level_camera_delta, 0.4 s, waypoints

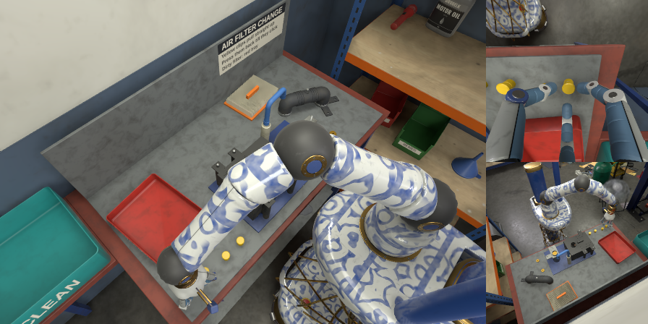R -123 846 148, 0 100 3, -97 0 -26, 36, tips 0 -27 147, 23 13 147, -22 13 146. Base. Camera 1725, 1 85 53, 100 -1 0

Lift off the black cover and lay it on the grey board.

R525453549500525500503t500499500i502500500m498501500 B500500500
